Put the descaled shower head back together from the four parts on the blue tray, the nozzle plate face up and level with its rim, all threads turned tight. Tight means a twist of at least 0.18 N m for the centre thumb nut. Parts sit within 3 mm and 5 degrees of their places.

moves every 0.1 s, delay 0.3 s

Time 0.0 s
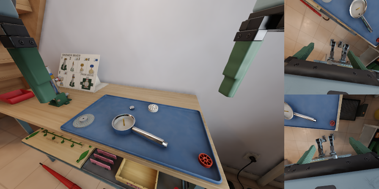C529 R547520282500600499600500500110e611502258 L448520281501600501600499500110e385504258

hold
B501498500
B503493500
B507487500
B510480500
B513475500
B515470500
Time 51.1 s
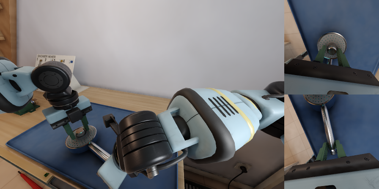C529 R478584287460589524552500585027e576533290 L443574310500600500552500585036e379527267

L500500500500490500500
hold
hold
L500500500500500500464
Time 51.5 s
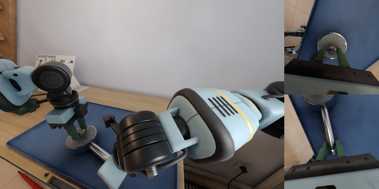C529 R478584287460589524552500585027e576533290 L443575310500600500501500600036e380525267

hold
hold
hold
L500500500500511500500
L500500500500530500500
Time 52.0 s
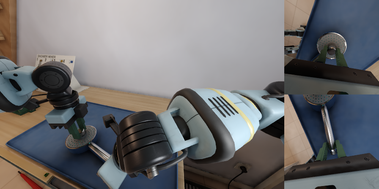C529 R478584287460589524552500586027e576533290 L443575310500600500500500600026e380525267

L500500500500545500500
L500500499500552500500e500503501
L500500499500554500500
L500500499500556500500
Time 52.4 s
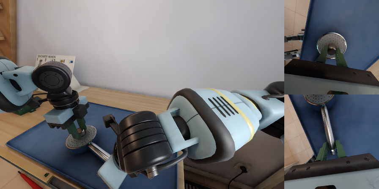C529 R478584287460589524552500585027e576533290 L443575310500600500521500598026e380526267

L500500500500556500500
L500500500499556500500e499505501
L500500500499556500500
L500500500499556500500e500503501
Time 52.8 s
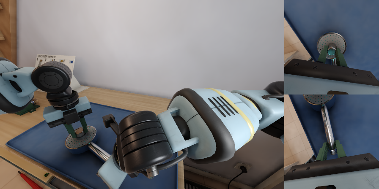C529 R478584287460589524552500586027e576533290 L443575310500600500584500554026e379529267

L500500500499556500500
L500500500499556499500
L500500500500556499500e500504501
L500500499500556500500
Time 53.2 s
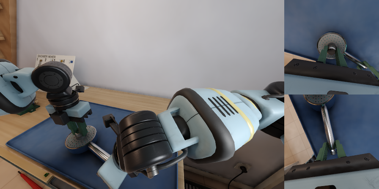C529 R478584287460589524552500586027e576533290 L443575310500600500596500474026e379531268

L500500499500555500500
L500500500499556500500e500504501
L500500500499556500500
L500500500499556500500
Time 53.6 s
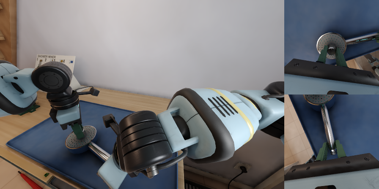C529 R478584287460589524552500586027e576533290 L443575310500600500545500411026e379533269

L500500500500556500500e500504501
L500500500500555500500
L500500500500556500500
L500500500500556500500e500504501
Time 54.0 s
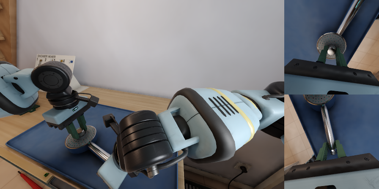C529 R478584287460588524552500586027e576533290 L443574310500600500474500403026e379536269

L500500500499556500500
L500500500499556500500
L500500500500554500500e501502501
L500500499500550500500
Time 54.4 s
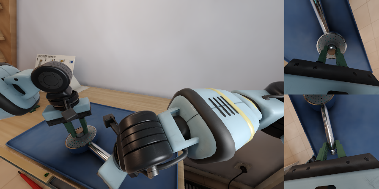C529 R478584287460588524552500586027e576533290 L443575310500600500411500454026e379538270

L500500499500538500500
L500500500500519500500
hold
hold
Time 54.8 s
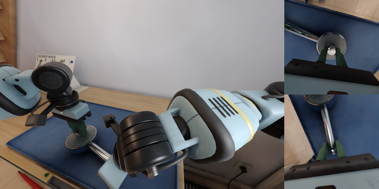C529 R478585287460588524552500586027e576533290 L443575310500600500409500541026e380539270

hold
L500500500500500500510
hold
hold
L500500500
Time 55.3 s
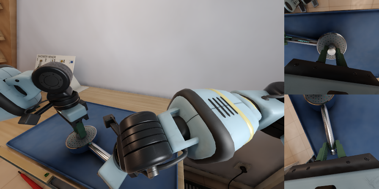C529 R478585287460589524552500585027e576533290 L443575310500600500417500556026e380540271

L500500500500489501500
L500500500500470501500e499497499
L500500500500455500500
L500500500501448500500e499493498
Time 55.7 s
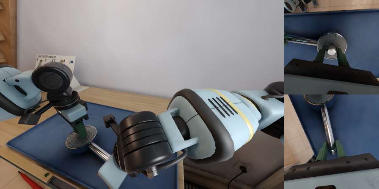C529 R478585287460589524552500585027e576533290 L443575310500600500417500556036e380540271

L500500500501445500500
L500500500500444500500
L500500500500444500500
L500500500500444500500e499493499
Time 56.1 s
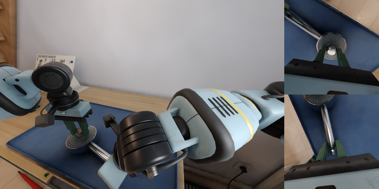C529 R478584287460589524552500585027e576533290 L443575310500600500400500500036e380538270

L500500500500445500500
L500500500500445500500
L500500500500444501500e500496499
L500500500500444501500
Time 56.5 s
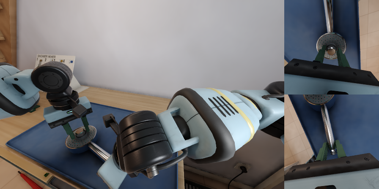C529 R478584287460589524552500585027e576533290 L443575310500600500425500433036e379536270

L500500500500444500500e501494499
L500500500500444500500
L500499500501444500500
L500500500501444500500e500494498
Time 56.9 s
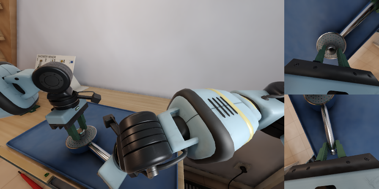C529 R478585287460589524552500585027e576533290 L443575310500600500509500400036e379535269

L500500500500444500500
L500500500500445500500
L500500500500444500500e500493498
L500500500500444500500
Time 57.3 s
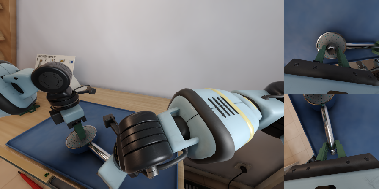C529 R478584287460589524552500585027e576533290 L443575310500600500580500440036e379532268

L500500500500444500500
L500501500500445500500e500495498
L500500500500445500500
L500499500500444501500
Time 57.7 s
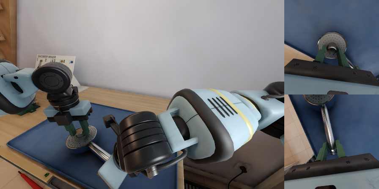C529 R478585287460589524552500585027e576533290 L443575310500600500598500519036e379530268

L500499500501446501500e501492498
L500500500501450500500
L500500500500462500500
L500500500500481500500
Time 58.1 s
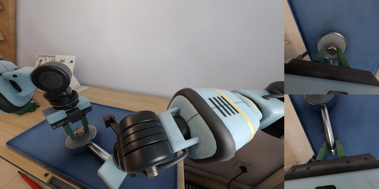C529 R478584287460588524552500585027e576533290 L443575310500600500561500580036e379528267

L500500500
hold
hold
L500500500500500500464
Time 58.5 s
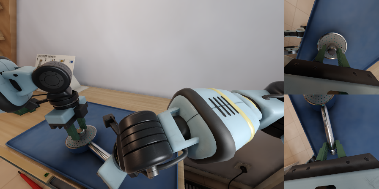C529 R478584287460588524552500585027e576533290 L443575310500600500500500600036e380526267

hold
L500500500
hold
L500500500500511500500
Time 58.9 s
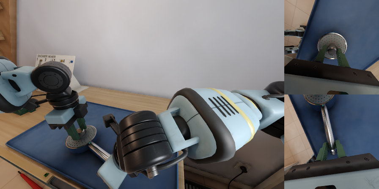C529 R478584287460589524552500585027e576533290 L443575310500600500500500600028e379526267

L500500500499530500500e500502501
L500500500499545500500
L500500499499553500500e500505502
L500500499499555500500
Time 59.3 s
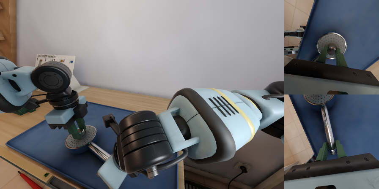C529 R478584287460589524552500586027e576533290 L443575310500600500502500600026e379526267

L500500499499556500500e499505501
L500500500499556500500
L500500500499556500500e501503502
L500500500500556500500
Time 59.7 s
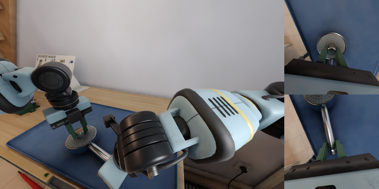C529 R478584287460589524552500586027e576533290 L443575310500600500564500577026e379529267

L500500499500556500500
L500500499500555500500
L500500499499556500500e501504502
L500500500500556501500
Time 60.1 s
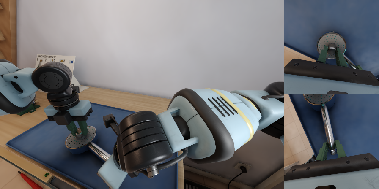C529 R478585287460589524551500586027e576533290 L443575310500600500600500493026e379531268

L500500500500556500500e500504501
L500500500500556500500
L500500500500556500500e501504502
L500500500500556500500
